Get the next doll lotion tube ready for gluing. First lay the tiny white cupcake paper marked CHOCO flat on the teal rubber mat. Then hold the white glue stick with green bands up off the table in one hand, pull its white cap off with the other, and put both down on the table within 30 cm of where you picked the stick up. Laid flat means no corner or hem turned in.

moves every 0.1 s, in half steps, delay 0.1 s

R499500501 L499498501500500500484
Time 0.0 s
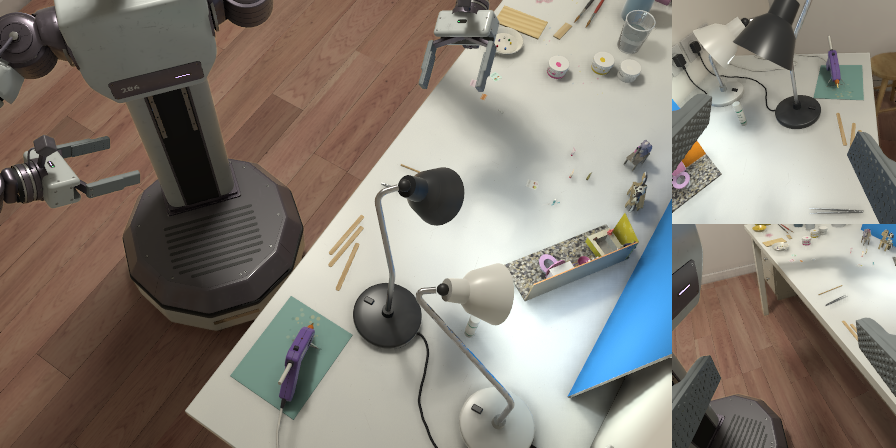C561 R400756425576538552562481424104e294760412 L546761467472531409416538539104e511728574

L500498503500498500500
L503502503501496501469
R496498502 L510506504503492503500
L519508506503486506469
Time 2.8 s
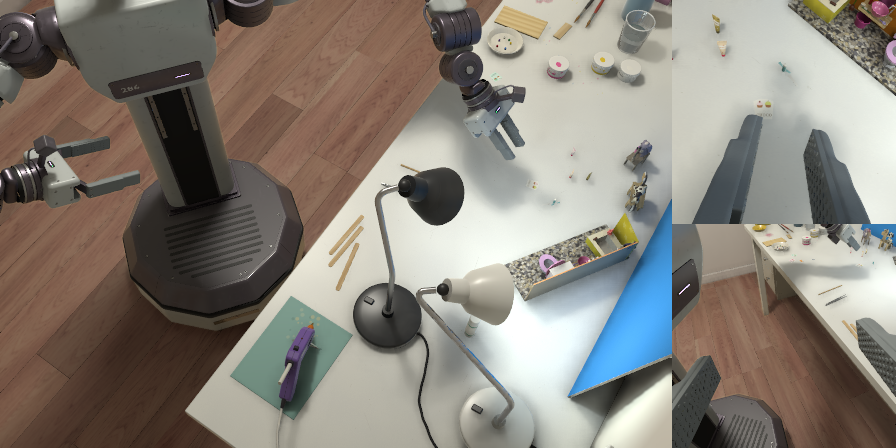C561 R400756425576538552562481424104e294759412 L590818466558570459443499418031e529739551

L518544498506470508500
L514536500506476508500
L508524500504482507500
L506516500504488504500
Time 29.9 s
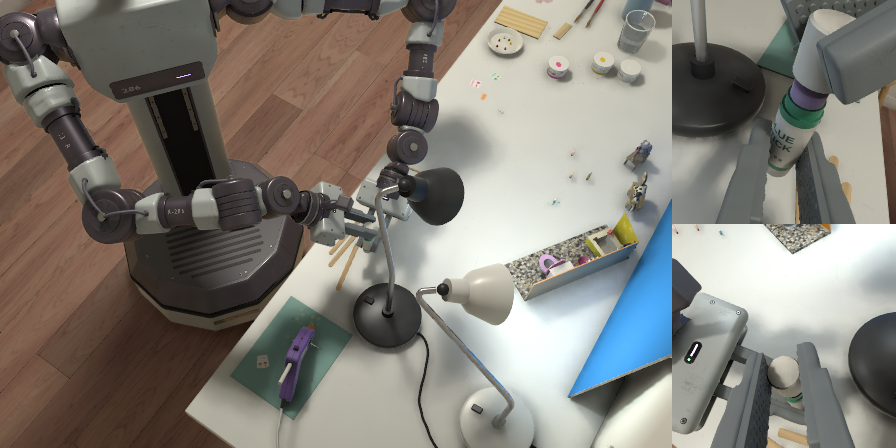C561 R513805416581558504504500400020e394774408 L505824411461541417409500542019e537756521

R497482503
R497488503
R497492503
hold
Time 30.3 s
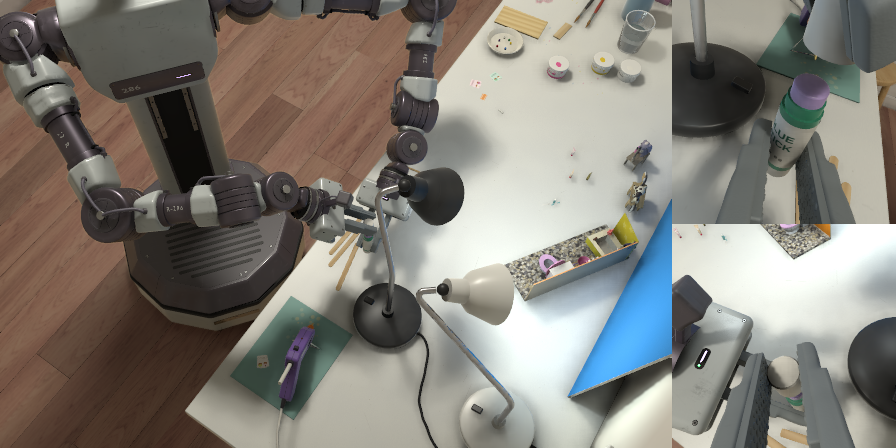C561 R513803416581558504505500400020e394773408 L505824411461541417409500542019e537756521

hold
hold
L507498504500498500500
L521500506500494500500
R499502501 L544502514500488500500
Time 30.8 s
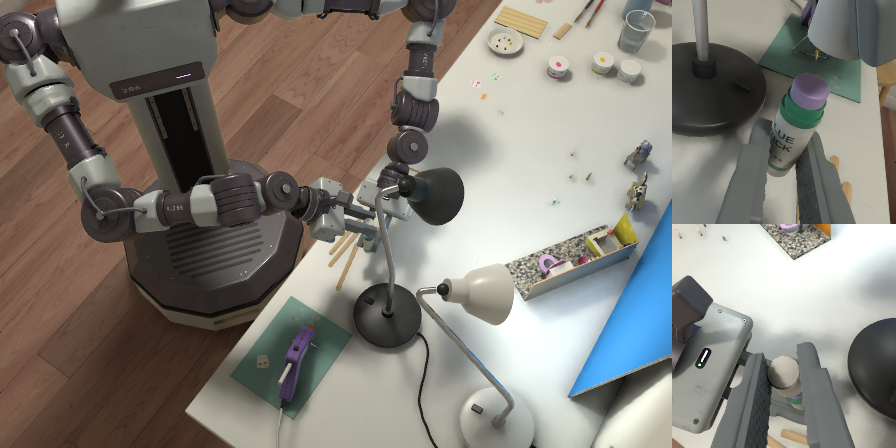C561 R513802416581558504505500400020e394773408 L507824411463541417409500541019e537756522

R501506501 L564504519500484500500
R504520501 L584504524500480500500
R509534503e509522517 L594506528500476500500
R513554504500504500500 L599510529499474499500
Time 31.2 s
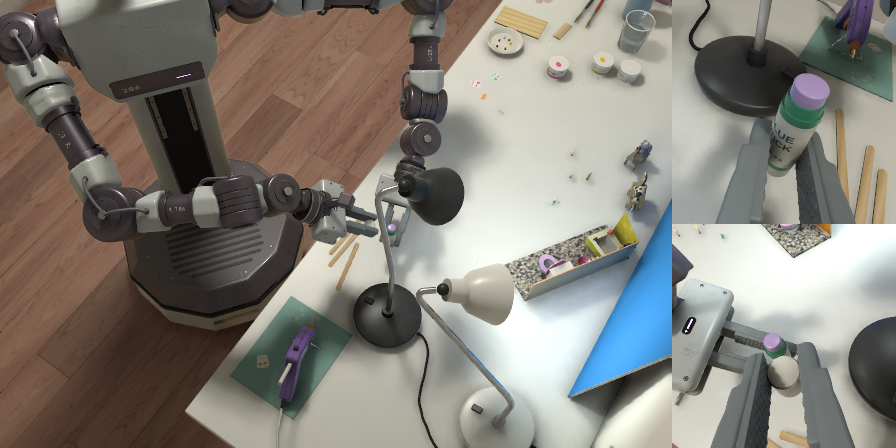C561 R514806416581559504505500400020e395775409 L522825415473541413404499529019e537754526

R516566504500508500500 L592516528499476499500
R514576500500514500500 L581522524500480500500
R510578495499520499500 L573530522500482500500
R507578496499524499500 L556532517500484500500
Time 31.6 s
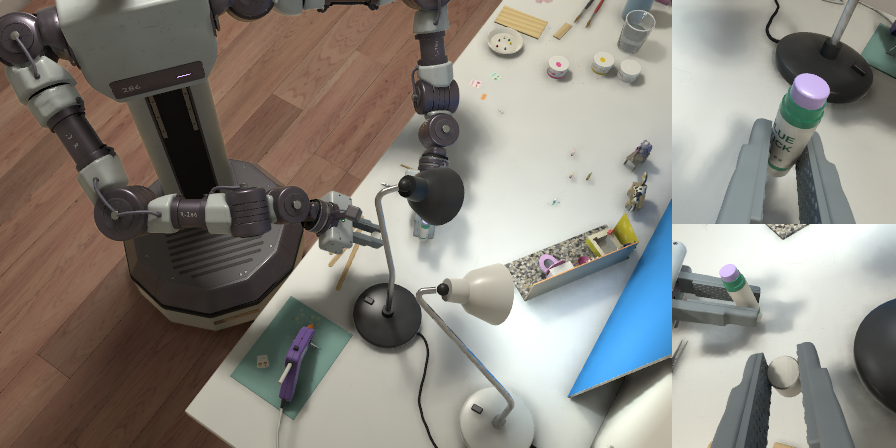C561 R517821416581559497496500400020e396783415 L540830420486541410401499515019e537754527

R504574496500526500500 L539530514500488500500
R501564496500522500500 L522524509
R498552496500518500500 L511518505
R499534499499512499500 L501510501500498497500
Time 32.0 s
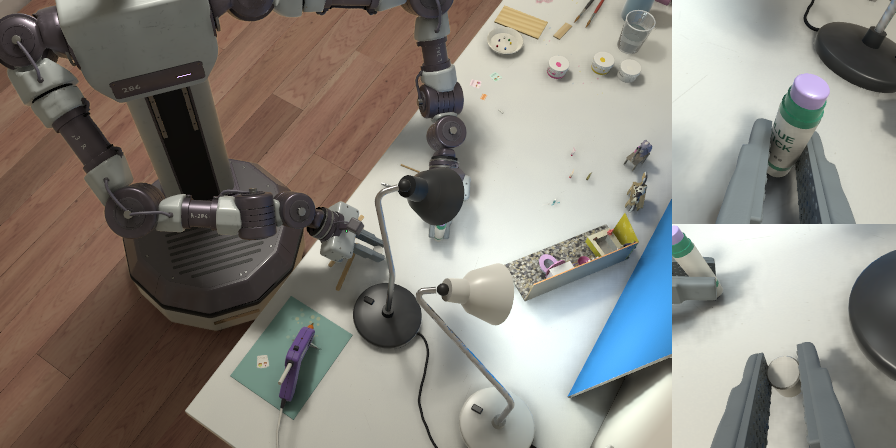C561 R518834415579559485481500402020e397790421 L546835422491541409400499510019e537757526

R499520501 L499504501
R499510501
R497504500
hold
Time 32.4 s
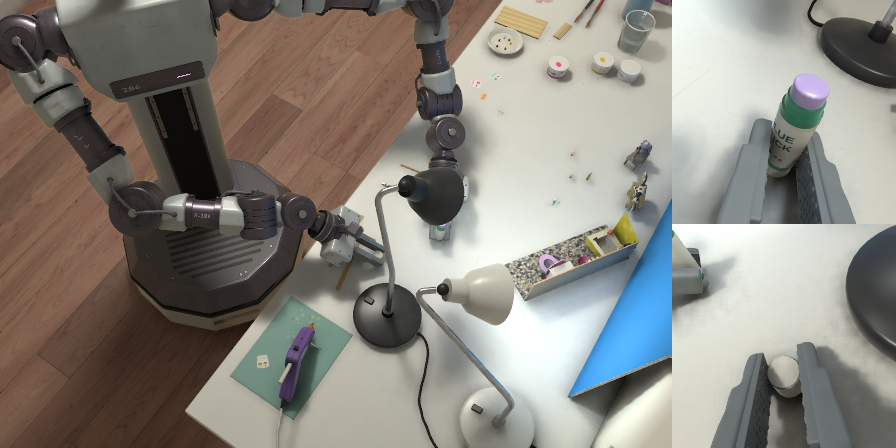C561 R519838415579558483479500402020e397792422 L546836422492541409400500509019e537758525

hold
R497498503501500501510 L499498501499502501510
R497496503501500501514 L500498500500502503515
hold
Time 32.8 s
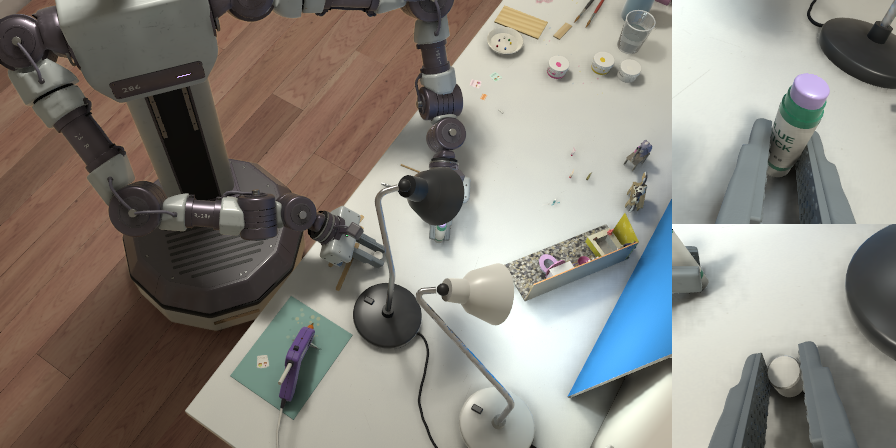C561 R518838415579559483479500402029e397792422 L546837422491541409400499510024e537758525

L497494500500500500500
L496496502
R496496502500500500504 L496496502500500500504
L497498500500500500500
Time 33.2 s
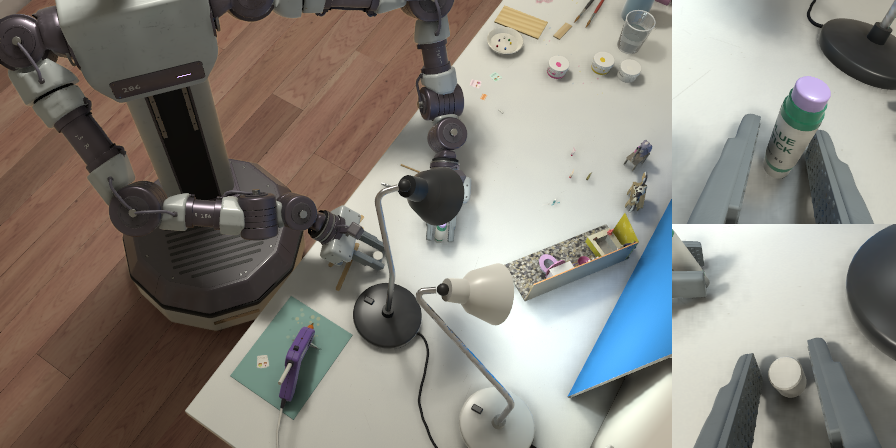C561 R518838415579559483479500402038e397792422 L546836422491541409400499510038e537758525

L499496501
R494494500 L499494507
R489490503499500499504 L499492513500500500504
R479484505 L499488521
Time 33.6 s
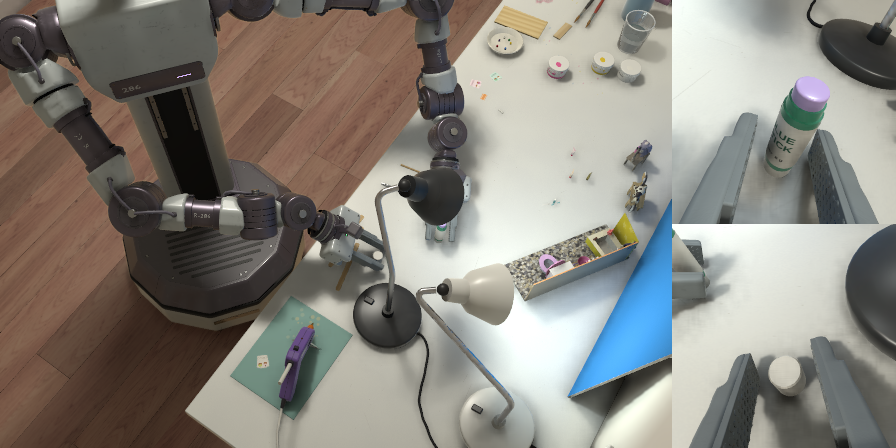C561 R518837415579559483479500402042e396792421 L546836423491541409400499510042e537757526

R473478508 L500484530
R466468507e474508487 L500474538
R462460508 L501462542
R458452510 L504446542
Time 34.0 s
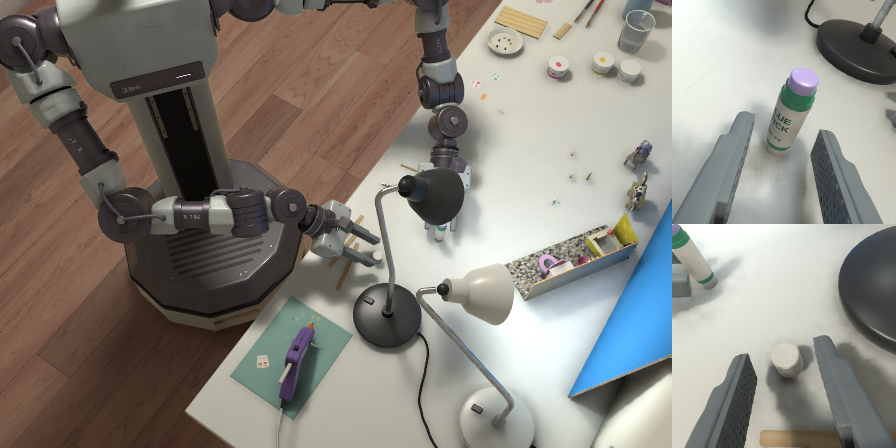C561 R513833416579559483479500402042e392793419 L546832428491541409400499510042e536754529

R458444510 L501438540
R462442508 L501436534
R466446507 L500442530
R478458506 L501456520e491474530
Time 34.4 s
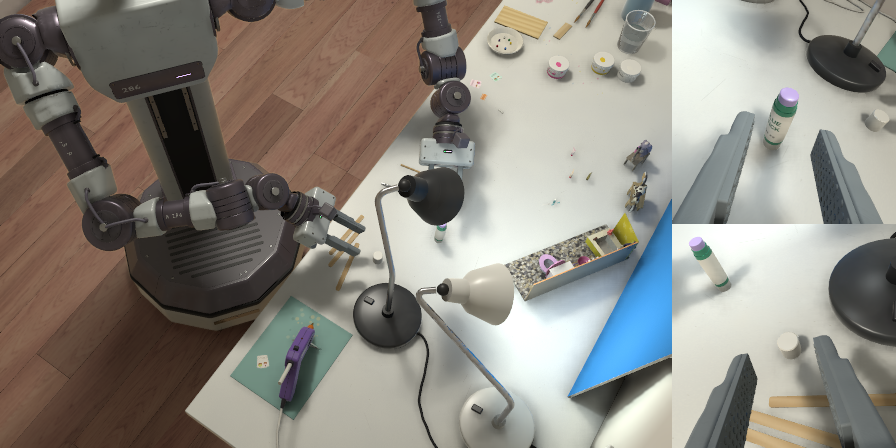C561 R504821418579558483479500402042e386792414 L547820436491541409400499509042e534742539

R485474505 L500472514e492488520
R492488503 L499486507
hold
hold
